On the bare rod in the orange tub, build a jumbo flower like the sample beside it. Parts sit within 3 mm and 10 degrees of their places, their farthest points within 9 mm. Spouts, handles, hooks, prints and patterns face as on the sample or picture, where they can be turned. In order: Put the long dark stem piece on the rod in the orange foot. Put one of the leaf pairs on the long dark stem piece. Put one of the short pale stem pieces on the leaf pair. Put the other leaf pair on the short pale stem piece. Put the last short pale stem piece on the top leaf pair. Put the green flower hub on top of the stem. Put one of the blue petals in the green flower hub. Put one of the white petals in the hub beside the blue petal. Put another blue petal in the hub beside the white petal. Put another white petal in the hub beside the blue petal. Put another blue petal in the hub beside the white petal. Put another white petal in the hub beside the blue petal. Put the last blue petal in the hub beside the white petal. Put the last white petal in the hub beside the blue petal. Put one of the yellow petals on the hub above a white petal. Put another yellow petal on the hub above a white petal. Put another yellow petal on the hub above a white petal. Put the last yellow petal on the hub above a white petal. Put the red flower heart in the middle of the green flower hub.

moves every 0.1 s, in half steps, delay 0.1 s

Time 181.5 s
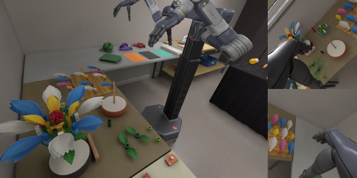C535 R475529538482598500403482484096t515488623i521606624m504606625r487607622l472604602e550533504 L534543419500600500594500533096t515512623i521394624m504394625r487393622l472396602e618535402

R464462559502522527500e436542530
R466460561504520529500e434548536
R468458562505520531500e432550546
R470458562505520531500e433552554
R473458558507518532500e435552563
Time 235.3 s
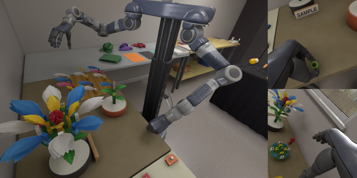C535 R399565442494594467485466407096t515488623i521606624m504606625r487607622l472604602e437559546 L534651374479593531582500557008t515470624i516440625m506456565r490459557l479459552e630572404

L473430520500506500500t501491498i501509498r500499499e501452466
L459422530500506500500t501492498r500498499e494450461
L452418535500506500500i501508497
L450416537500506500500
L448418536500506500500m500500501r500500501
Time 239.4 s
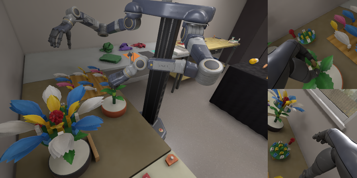C535 R399565442494594466485466407096t515488623i521606624m504606625r487607622l472604602e437559546 L476609413484593534594504533009t516471624i516440625m507455564r490457557l478458552e583557377

Ri495500500m501445473r501448487l503463506
Ri495500500m502449457r502438457l507439486
Rm502472461r502459447l506447460
Rr502486461l505474456
Rm500498492r501498487l501496474
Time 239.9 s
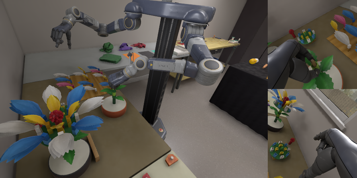C535 R399565442494594467485466407072t515488623i515605624m506545585r489541583l478543589e437559546 L476609414484593534594504533009t516471624i516440625m507455564r490457557l478458552e583557377

Rm500500495r500500498l500500492
Rm500500496r500500498l500500498
Rr500500498l500500498
Rr500500498
Rr500500498l500500498
Rl500500498
R503502496t500505502i500489502l500500498 Lt500494499i501505499
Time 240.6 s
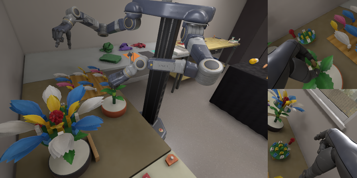C535 R399565442494594466485466407072t515488623i515605624m506543575r490540566l479539561e437559546 L476609414484593534594504533009t516471624i516440625m507455564r490457557l478458552e583557377

R505520481504502501500t500512502i500483502 Lt500498500i500501500
R508540463506504499500t500511501i500484501 L502496500t500501500i500499500
R509558445509506497500t500512500i500489500 L502476498t500502500i499498500e497480493
R510570435512506498500t500510500i500489500 L506456491t500503500i499497500e502466490
R511574429512506498500t500511500i500488500 L512454474t500504500i499495500e516464490
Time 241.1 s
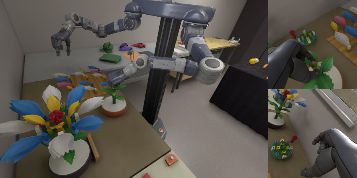C535 R400576433495596472481472406047t515502625i515586626m506543575r490540566l478539560e434560541 L476606413484593534594504533012t515474625i515438626m507455564r490457557l478458552e583556376

R511574429512508498500t500511500i500489500 L523460455t500506500i500492500m500499503r500502504l500500502e533468493
R513574431512508500500t500510500i500488500 L543464444496498501500t500502500m500501507r500501504l501502505e551472498
R513574431512508500500t500509500i500489500 L560466439491496503500m500501504r500500504l500501503e572476503
R511574431511508498500t500509500i500494500 L571466438489496504500m500503505r500500504l501503504e581478511
R511576431511508498500t500510500i500496500 L575466435487496504500m500501504r500500502l501502503e591474516
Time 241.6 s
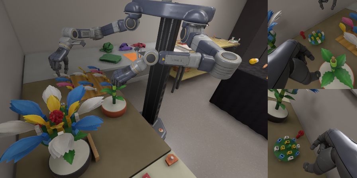C535 R402597414496599485474484405023t515518625i515568626m506543574r490540566l478539560e429561524 L486596399482594529593507535020t515477625i515430626m507456569r490458561l478460556e594547375

R511576431512508498500t500504500 L577468433487494504500m500501504r500500502l501501503e587476524
R509576431512508498500t500509498i501487497m500500498r500501499l501501499 L577468433487494504500r500500502e582482531
R509576433511508498500t500504500i500499500m500501500r500501500l501500500 L575466435487494504500m500499502e578480535
R508574438511506498500t500510498i501492498m500500499l500500499 L575466435487494504500r500501501
R507562455509506497500t501518495i502487495m500500497r500500497l500500497 L577466435488494502500r500501501
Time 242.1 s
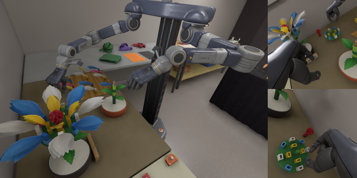C535 R404619395499600496467496406008t515529624i516561625m506544574r490541565l479539560e428564501 L506587379476596516591516539019t515477625i515429626m507457574r490459565l479461559e619541383

R505544470504504499500t500499500i499504500m500500501r500500501l500500501 L577466435488494502500e560498544
R502522488502502500500l500500501 L575468435487494504500e550498542
Rm500500502r500500502 L575468435485494504500
L575466435486492502500
L573466435488492502500e531510535
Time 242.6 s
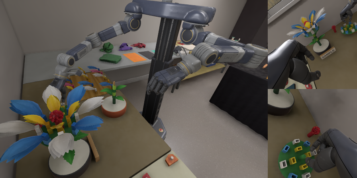C535 R404627389500600500465500406009t515529624i515563625m506544574r490540566l478539560e431566490 L527578360473596502588524542019t515477625i515429626m507456574r490459566l479461559e636541395

L573468435488494502500e524508530
L575468435488492502500e520510527
L575468435488492502500e513512520
L571468438488492502500e510510516
L559472449488494502500e505506509
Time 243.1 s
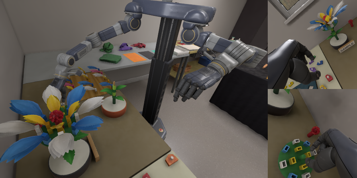C535 R404627389500600500465500406010t515529624i515564625m506544574r490540566l478539560e431566490 L547569340470595489584531545019t515477625i515429626m507456574r490460566l479461559e643544404

L542480464491496503500e503500505
L521490483
L505496497498498500500
hold
L499498504
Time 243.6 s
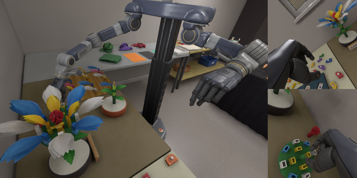C535 R404627389500600500465500406010t515529624i515564625m506544574r490540566l478539560e431566490 L554565333470594483582535546019t515477625i515429626m507456574r490460566l479461559e644545406

hold
hold
L499498506
hold
hold
R500502502
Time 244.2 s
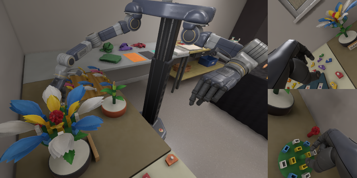C535 R404627389500600500465500406010t515529624i515564625m506544574r490540566l478539560e431566490 L554565333470594483582535546019t515477625i515429626m507456574r490460566l479461559e644544407

R500522502
R500542500t500504500i500498500
R502550502i500497500e513514484
R502544502t499504500
R499526504t499503500i500497500
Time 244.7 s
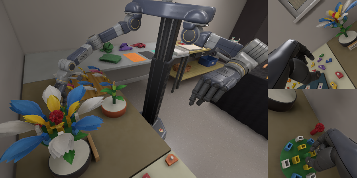C535 R404636389500600500465500406006t515532624i515562625m506543574r490540566l478539560e433568488 L554565333470594483582535546019t515477625i515429626m507456574r490460566l479461559e644544407

Rt500503500i500497500
R500498502t500503500i500497500
R502498502t500501500i500499500
Rt501505499i501496499m500500499r500500499l501500499
Rt501509497i501492497m500500497r500500497l501500497
R500496502t501510497i501490497
R500480502t501510497i502490497m500500497r500500497l501500497
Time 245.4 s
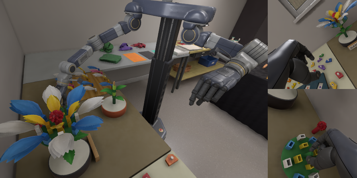C535 R404638389500600500465500406002t515535624i516560625m506544573r490540565l479539558e434569487 L554565333470594483582535546019t515477625i515429626m507456574r490460566l479461559e644544407

R502460502m500500497r500500497l501500497
R503450505m500500497r500500497
R509446506500498498500i501491497m500500497r500500497l500500498
R526438512500492498500m500500497r500500497l500500498e483478520
R544430517500488500500m500500497e479474529
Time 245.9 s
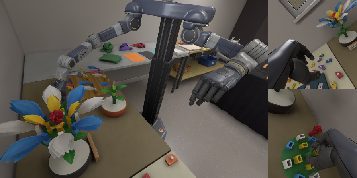C535 R405629389500600500465500406001t515535624i517559625m506544568r491540560l479539554e432566490 L554565333470594483582535546019t515477625i515429626m507456574r490460566l479461559e644544407

R557426523500488500500t501509497m500500497r499501498l500501498
R565422526500488500500m500500497
R569424527500488500500
R569426527500488498500m500501498r500501499l500501499e486472522
R571426527500486498500
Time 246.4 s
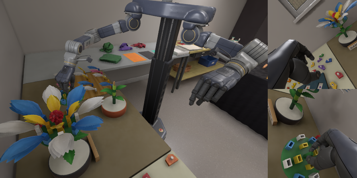C535 R421609395499600500476499403001t515535624i516559625m507544564r490541557l479540552e427560499 L554565333470594483582535546019t515477625i515429626m507456574r490459566l479461559e644544407

R571428527500486498500
R573430528500488498500r500501499l500501500
R575432528500488500500e492470501
R578436529500486500500e492468499
R580442531500486498500e492468497
